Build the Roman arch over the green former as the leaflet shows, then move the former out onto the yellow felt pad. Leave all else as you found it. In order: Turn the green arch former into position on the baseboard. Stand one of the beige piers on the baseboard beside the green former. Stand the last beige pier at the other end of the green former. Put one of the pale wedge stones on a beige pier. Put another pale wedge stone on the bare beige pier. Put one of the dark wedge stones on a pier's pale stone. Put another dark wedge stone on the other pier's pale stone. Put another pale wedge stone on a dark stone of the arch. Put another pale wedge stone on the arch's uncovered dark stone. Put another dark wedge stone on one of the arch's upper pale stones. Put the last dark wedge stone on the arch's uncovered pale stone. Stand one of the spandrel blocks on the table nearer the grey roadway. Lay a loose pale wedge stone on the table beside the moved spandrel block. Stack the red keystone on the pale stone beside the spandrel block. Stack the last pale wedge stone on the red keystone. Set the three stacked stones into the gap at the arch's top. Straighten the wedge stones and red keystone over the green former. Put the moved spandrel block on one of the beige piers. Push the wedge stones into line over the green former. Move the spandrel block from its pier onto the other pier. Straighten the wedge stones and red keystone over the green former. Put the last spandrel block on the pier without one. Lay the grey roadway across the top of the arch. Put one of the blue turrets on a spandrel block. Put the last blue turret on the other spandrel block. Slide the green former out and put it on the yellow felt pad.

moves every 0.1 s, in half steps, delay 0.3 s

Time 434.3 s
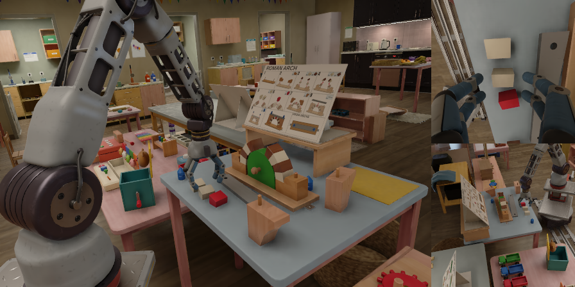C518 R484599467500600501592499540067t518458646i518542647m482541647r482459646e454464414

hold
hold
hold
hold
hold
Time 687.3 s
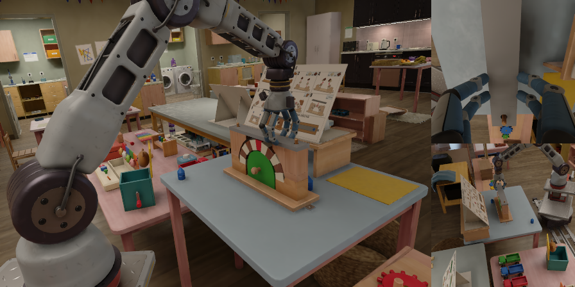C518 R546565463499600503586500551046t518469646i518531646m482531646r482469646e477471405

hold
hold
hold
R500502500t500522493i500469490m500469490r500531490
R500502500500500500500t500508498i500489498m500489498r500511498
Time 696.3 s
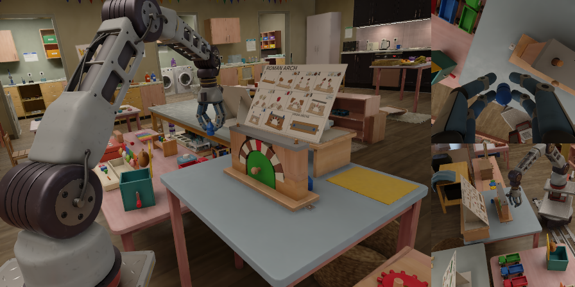C518 R498561513500600501586501449021t519482646i518518647m482521648r482480647e457477429

R572470505m500489497r500510497
R561486504m500489496
R537504503m500488496
R516516501r500511496
R504516501m500488496
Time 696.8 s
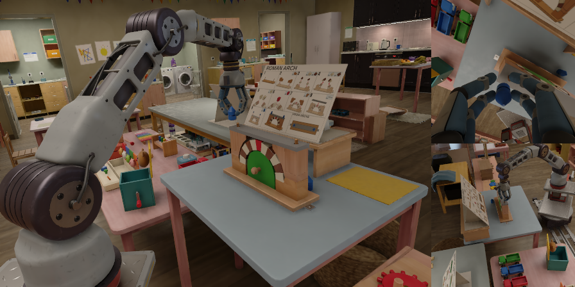C518 R518551514500600501586501449021t519482646i518518647m482520647r482480647e468486433

R502510501r500512496
Rm500487495
Rr500513496
Rm500486495
Rr500514495
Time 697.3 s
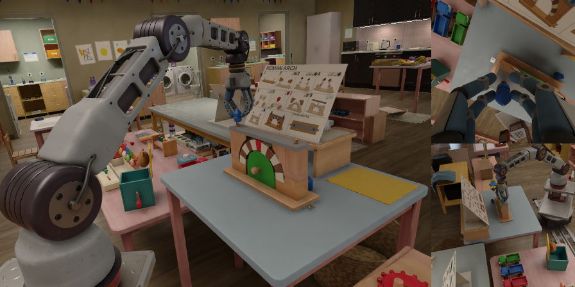C518 R520553514500600501586501449021t519482646i518518647m482520647r482480647e469488434

hold
hold
Rm500485495r500515495
hold
Rr500516495
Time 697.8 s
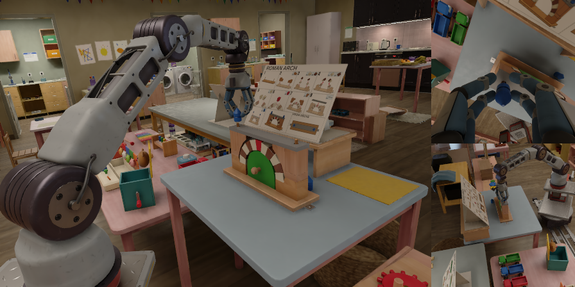C518 R520553514500600501586501449021t519482646i518518647m482520647r482480647e469488434

Rm500484495
hold
Rm500484494r500517494
Rm500483494
hold
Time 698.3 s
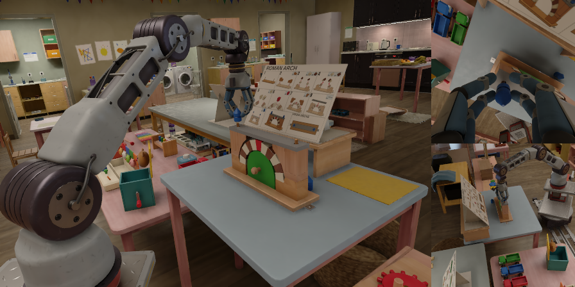C518 R520553514500600501586501449021t519482646i518518647m482520647r482480647e469488434

R500502500r500518494
R500506500502500501500m500482494
R500512500r500519493
R500514500m500482493
R500518500m500481493
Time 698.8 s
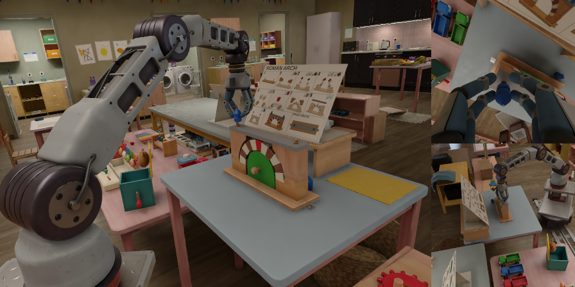C518 R520554514500600502586501449021t519482646i518518647m482520647r482480647e469488433

R500518500r500519493
R500516500r500520493
R500510500m500480493
Rr500520492
Rm500480492r500521492
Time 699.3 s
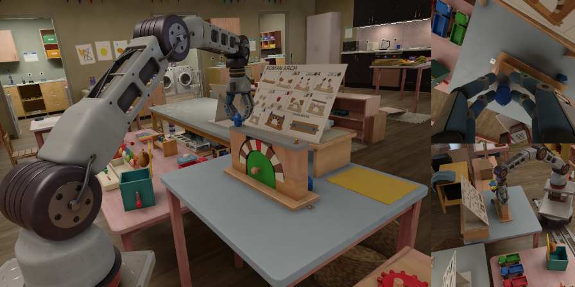C518 R520558514500600502586501449021t519482646i518518647m482520647r482480647e469488433

hold
Rm500479492
hold
Rr500522492
hold
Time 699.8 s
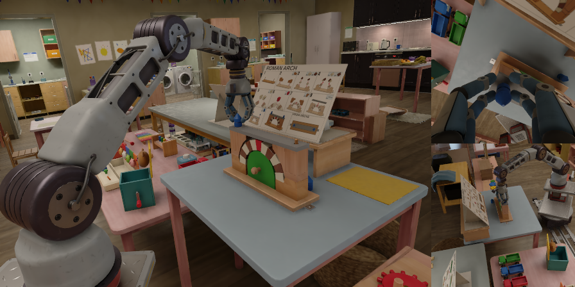C518 R520559514500600502586501449021t519482646i518518647m482520647r482480647e469488434

Rm500478491r500522491
Rr500523491
hold
R500502500m500477491
hold
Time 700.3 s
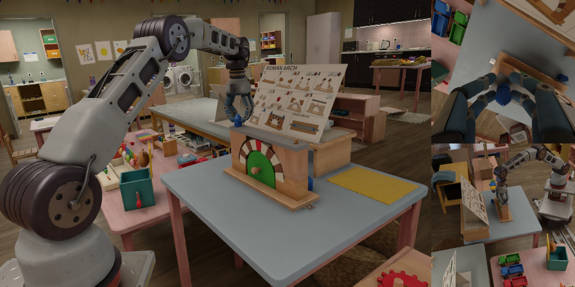C518 R520559514500600502586501449021t519482646i518518647m482520647r482480647e469488434

Rr500524490
Rm500476490
hold
hold
Rr500525490
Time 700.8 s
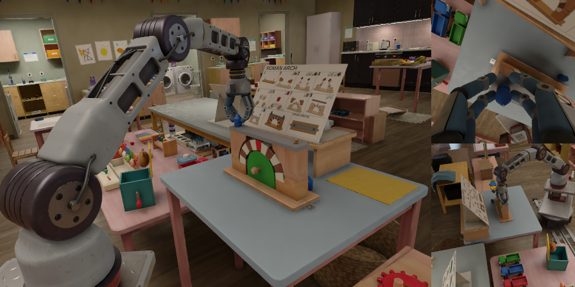C518 R520559514500600502586501449021t519482646i518518647m482520647r482480647e469488434

Rm500475490
hold
Rr500525489
Rr500526489
Rm500474489
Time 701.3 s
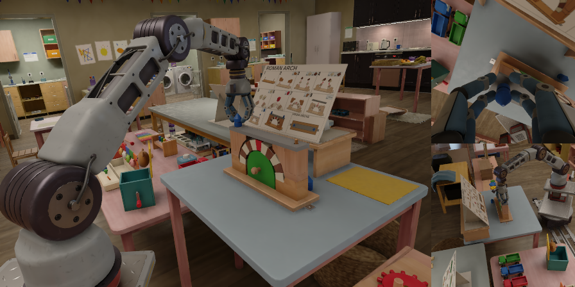C518 R520559514500600502586501449021t519482646i518518647m482520647r482480647e469488434

hold
hold
Rr500527488
hold
Rm500473489
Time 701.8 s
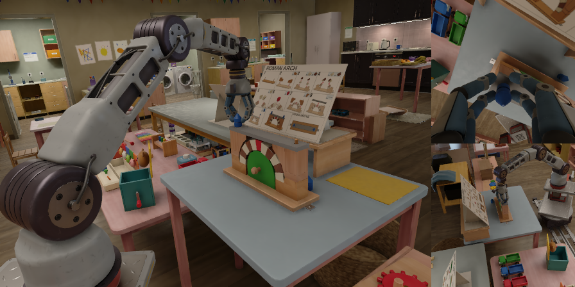C518 R520559514500600502586501449021t519482646i518518647m482520647r482480647e469488434

hold
Rm500473488
Rr500528488
Rm500472488
hold
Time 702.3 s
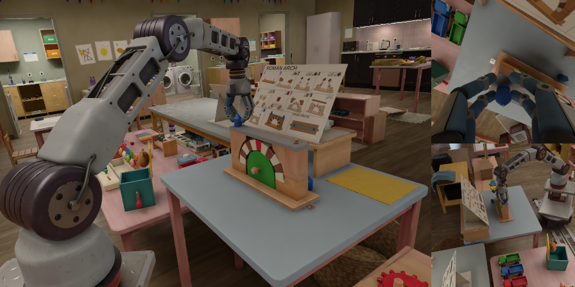C518 R520559514500600502586501449021t519482646i518518647m482520647r482480647e469488434

Rr500528487
Rr500529487
hold
Rm500471487
hold
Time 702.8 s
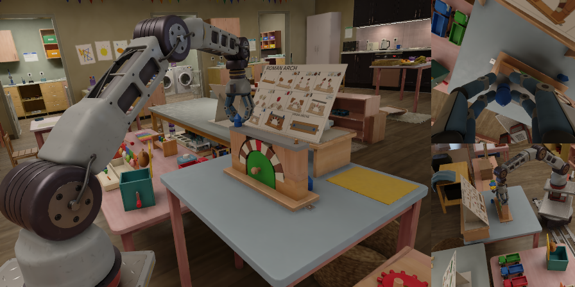C518 R520559514500600502586501449021t519482646i518518647m482520647r482480647e469488434

hold
Rt500499500i500501500m500472487r500528487
Rt500496500i500505500m500476488r500525488
Rt500492500i500508500m500480490r500521489
Rt500490500i500510500m500485491r500516491
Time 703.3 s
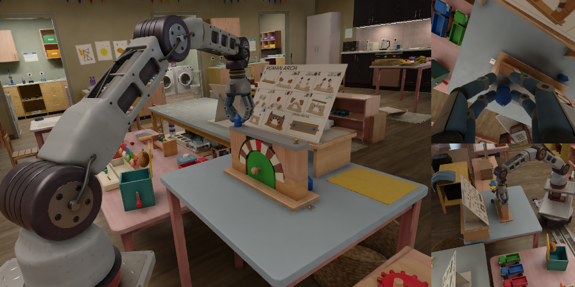C518 R520559514500600502586501449021t519481646i518518647m482520647r482480647e469488434

Rt500489500i500511500m500490493r500510493
Rt500489500i500512500m500495495r500504495
R500498500t500489500i500512500m500502498r500497498
R500494500t500492500i500509500m500507500r500493500
R500476500500502500500t500495500m500510501r500490501
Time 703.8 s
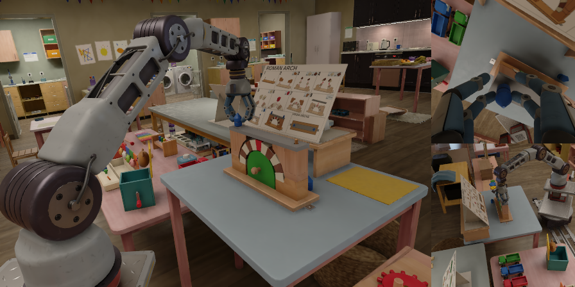C518 R520559514500600502586501449050t519467646i518532647m482521643r482480643e469488434

R506456495500508500500i500503500m500514503r500486503
R521438479500518500500m500514503r500486503
R541436460500526500500m500511503r500489503
R562460441500530500500m500506501
R576494429498532501500
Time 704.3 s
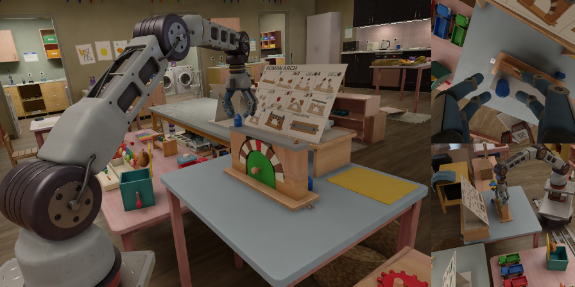C518 R523549512500600502582501442067t519459646i518541647m482537646r482463646e470487432

R581522424498534501500r500499500
R580536424500534500500
R579542426500534500500
R579544426498534499500
R578546428498532499500
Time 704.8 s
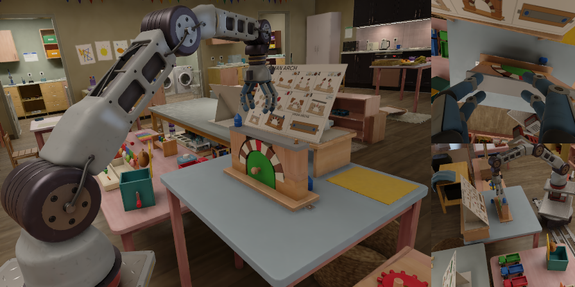C518 R540550495500600502564502423067t519458646i518541647m482541646r482459647e478484423

R576546429500532500500
R573554430500534500500
R570562434501534498500
R562574439498532499500
R556584448498532499500
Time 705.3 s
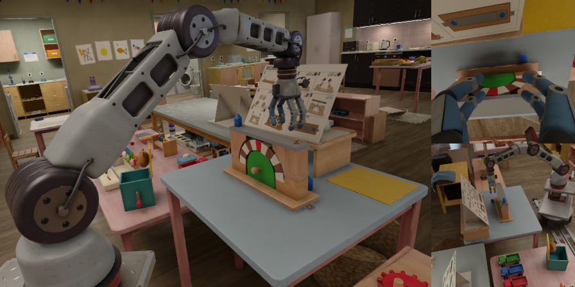C518 R560562477500600502538502408067t519458646i518541647m482541646r482459647e488488416

R543590461498532499500
R532590470501530498500
R518584482501526498500
R510570488500520500500
R503552497500512500500
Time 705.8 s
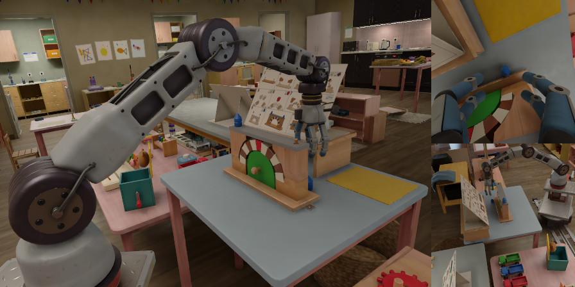C518 R573583465500600501510501401067t519458646i518541647m482541646r482459647e498496413

R500534500500508500500
R499518502
hold
hold
R500500500
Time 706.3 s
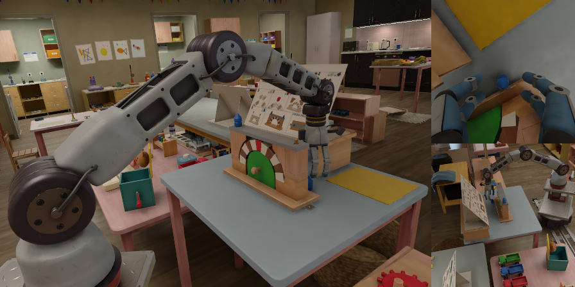C518 R575595464500600501499501400067t519458646i518541647m482541646r482459647e501501413

hold
hold
hold
hold
hold
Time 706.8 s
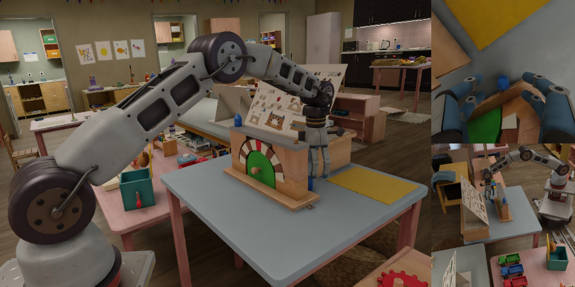C518 R575596464500600501499501400067t519458646i518541647m482541646r482459647e501501413

hold
hold
hold
hold
hold
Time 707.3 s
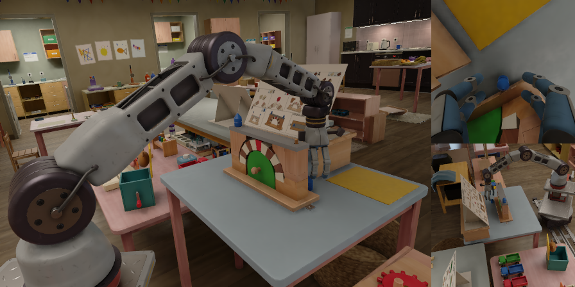C518 R575596464500600501499501400067t519458646i518541647m482541646r482459647e501501413

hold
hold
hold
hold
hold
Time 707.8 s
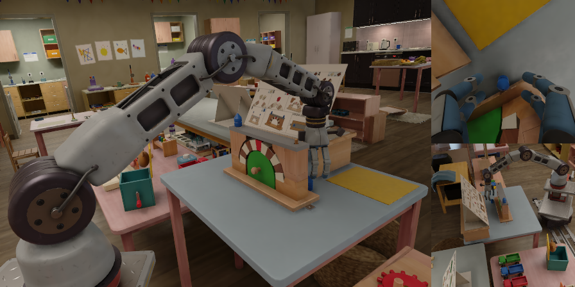C518 R575596464500600501499501400067t519458646i518541647m482541646r482459647e501501413

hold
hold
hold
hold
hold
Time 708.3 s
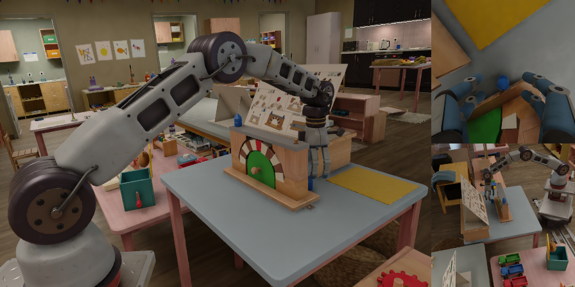C518 R575596464500600501499501400067t519458646i518541647m482541646r482459647e501501413

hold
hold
R500516500t500503500i500497500m500497500r500503500
R500530500t500507500i500493500m500493500r500507500
R500540500t500510500i500490500m500490500r500510500
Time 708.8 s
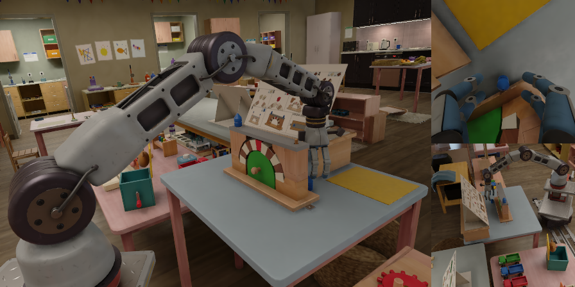C518 R575596464500600501499501400067t519458646i518541647m482541646r482459647e501501413

R500538500t500511500i500489500m500489500r500511500
R500536500t500511500i500489500m500489500r500511500
R500528500t500511500i500488500m500488500r500512500
R500518500i500492500m500492500r500508500
R500510500t500507498i500488497m500489497r500512497
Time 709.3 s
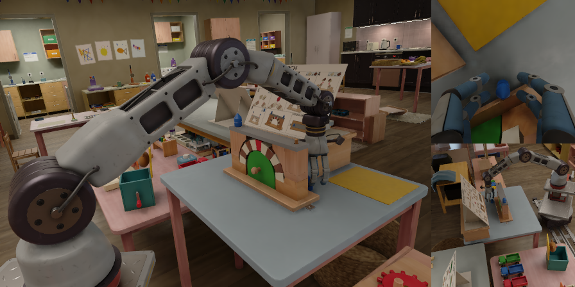C518 R575604464500600501499501400041t519472647i518529647m482529647r482471647e503505415

R500504500t500501500i500498500m500499500r500502500
Rt500502500i500498500
Rt500508498i500488496m500486496r500515495
R500498500t500518492i500474488m500472488r500528487
R500482500t500519491i500472485m500467484r500533484
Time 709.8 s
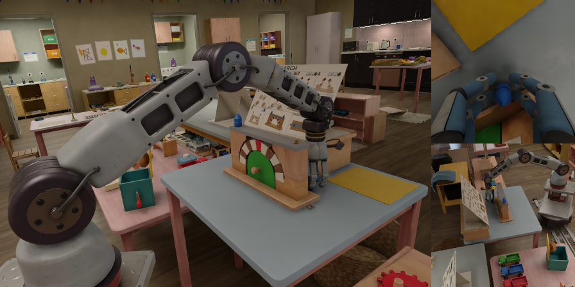C518 R575607464500600501499501400021t519481646i518518646m482522646r482479647e503506415

R500458500t500493504i500511505m500498501r500501501
R500428500t500490505m500497501r500501501
R500408500
R500392500r500504499
R497388497m500495499r500505499
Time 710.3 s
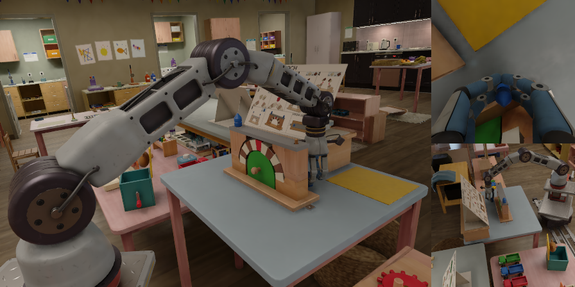C518 R575599464500600501499501400010t519486646i518511645m482521647r482479647e501502414

R492388493r500506499
R487388488m500494498
R481392480r500507498
R473396471m500493498
R460414459m500493498r500508498
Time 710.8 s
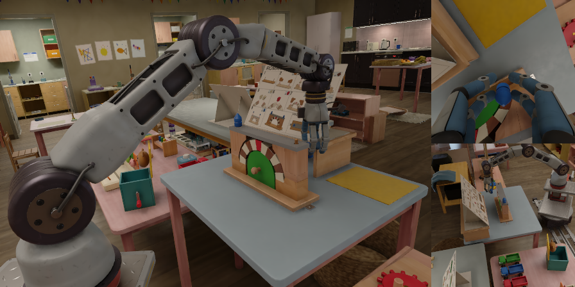C518 R573571462500600501499501400019t519482647i518517647m482521648r482479648e496491410

R451432449m500492497r500508497
R451458449r500509497
R457482456m500491497
R473506471r500509497
R490518486r500510497
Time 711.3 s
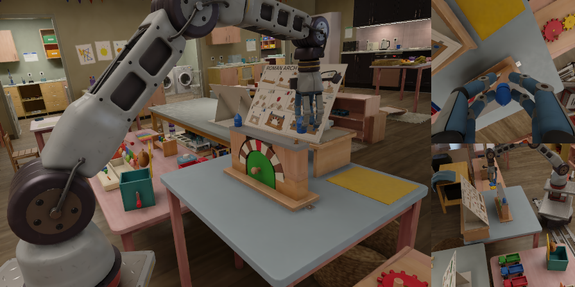C518 R563551452501600501499501400020t519482647i518517647m482521647r482479647e484474401

R498520499m500490497
R500510500
Rm500489496r500511496
hold
Rm500488496r500512496
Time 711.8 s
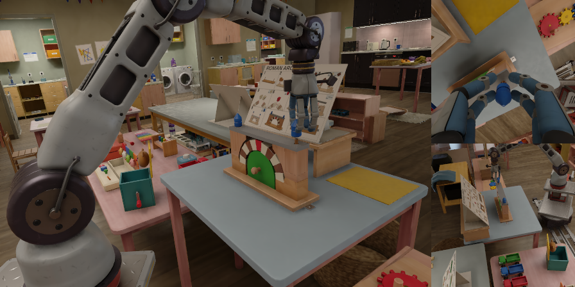C518 R560553448500600501499501400020t519482647i518517647m482521647r482480647e481470398

hold
Rm500487496
Rr500513496
hold
Rm500486496
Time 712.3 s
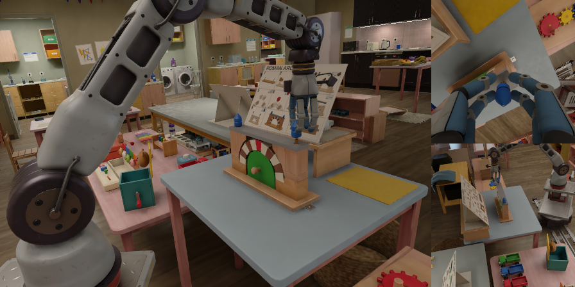C518 R560553448500600501499501400020t519482647i518517647m482520647r482480647e481471398

Rm500486495r500514495
Rm500485495
Rr500515495
hold
Rm500484495
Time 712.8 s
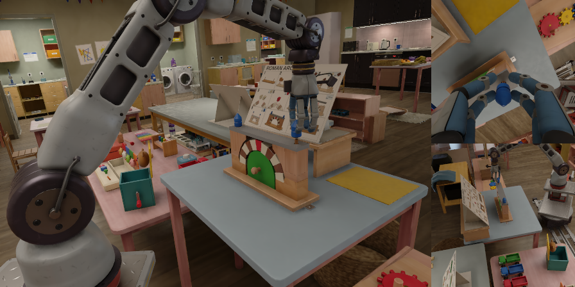C518 R560553448500600501499501400020t519482647i518517647m482520647r482480647e481471398

Rr500516495
R498504499
R498508501499500498500m500483494r500516494
R499512502r500517494
R500514500
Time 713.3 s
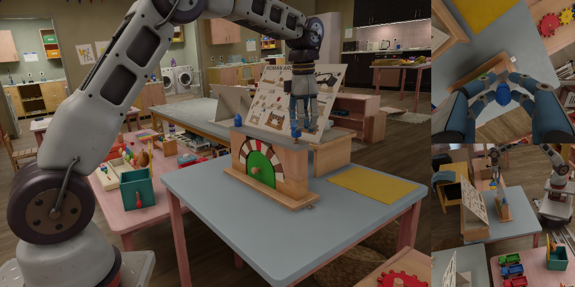C518 R560554448500600501499501400020t519482647i518517647m482520647r482480647e481470398

R501518498
R500518500m500482494r500518494
R500516500r500518493
R500512500m500481493
Rr500519493
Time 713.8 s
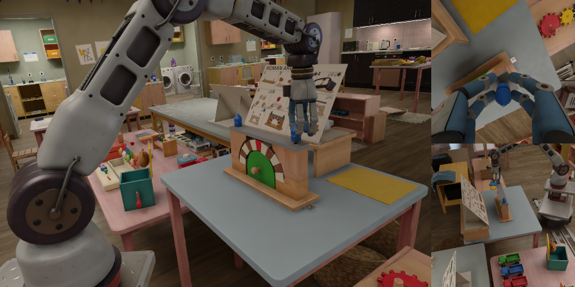C518 R559558448501600500499500400020t519482647i518517647m482520647r482480647e482471399

hold
R500502500r500519493
Rm500480493
Rr500520493
hold
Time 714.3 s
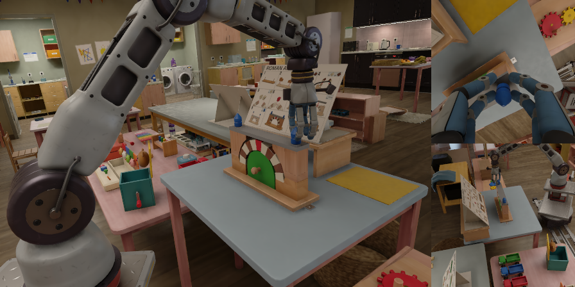C518 R559559448501600500499500400020t519482647i518517647m482520647r482480647e482471399

Rm500479492r500520492
Rr500521492
hold
hold
Rm500478492r500522492
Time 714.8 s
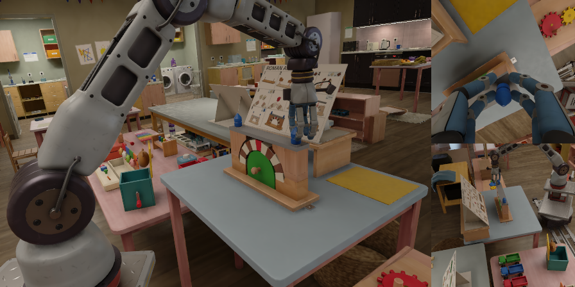C518 R559559448501600500499500400020t519482647i518517647m482520647r482480647e482471399

hold
hold
Rm500478491
Rm500477491r500523491
hold
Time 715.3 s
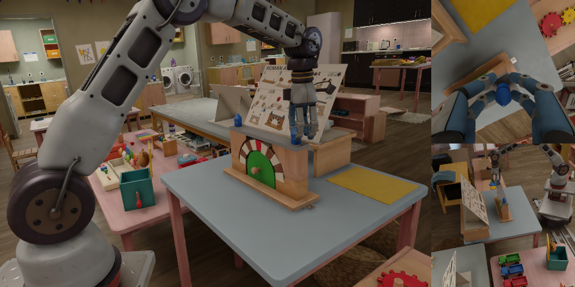C518 R559559448501600500499500400020t519482647i518517647m482520647r482480647e482471399

hold
hold
Rm500476491r500524491
hold
Rm500476490
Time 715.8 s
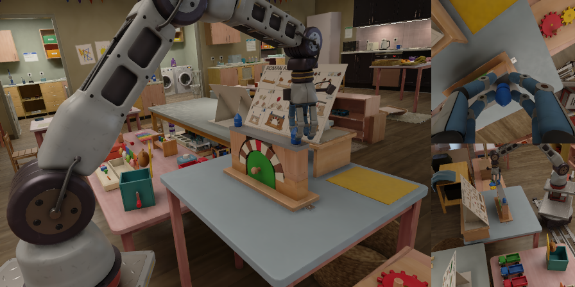C518 R559559448501600500499500400020t519482647i518517647m482520647r482480647e482471399

Rr500525490
hold
Rm500475490
hold
Rr500526490
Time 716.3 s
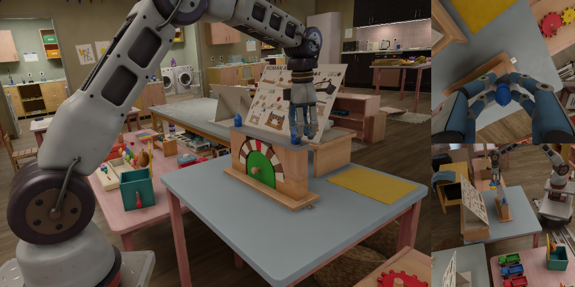C518 R559559448501600500499500400020t519482647i518517647m482520647r482480647e482471399

Rm500475489
Rm500474489r500526489
hold
Rr500527489
hold
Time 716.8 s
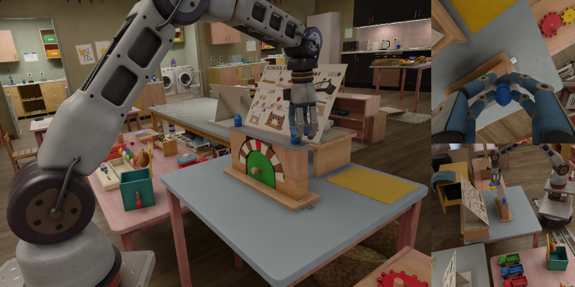C518 R559559448501600500499500400020t519482647i518517647m482520647r482480647e482471399

Rm500473489
hold
Rm500473488r500527488
Rr500528488
hold
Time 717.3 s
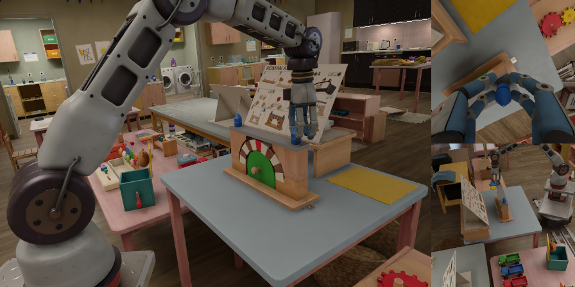C518 R559559448501600500499500400020t519482647i518517647m482520647r482480647e482471399

Rm500472488
hold
hold
Rr500529487
Rm500471487
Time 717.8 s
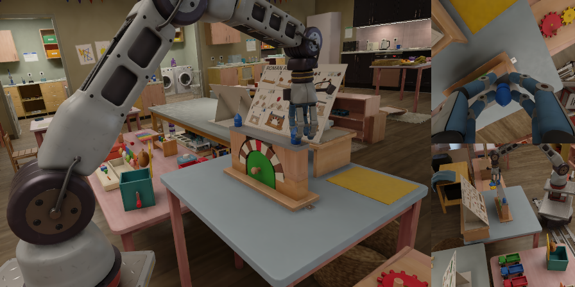C518 R559559448501600500499500400020t519482647i518517647m482520647r482480647e482471399

hold
hold
hold
Rr500530487
Rm500470487
